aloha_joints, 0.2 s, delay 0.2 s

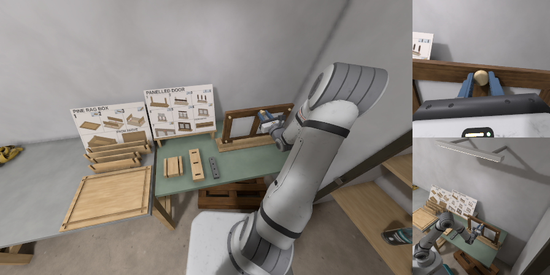R joints 26 33 126 -43 -74 3, 648 -129 288, 97 25 -1, 24 -95 18, 30. Torso joints 535. Base. Camera 3 155 766, 68 4 -73, 6 -100 0
[0.461, 0.569, 2.208, -0.747, -1.291, 0.060, 0.28, 0.535, 0.000, 0.000, 0.000]

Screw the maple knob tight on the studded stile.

[0.462, 0.569, 2.206, -0.753, -1.292, 0.979, 0.19, 0.535, 0.000, 0.000, 0.000]
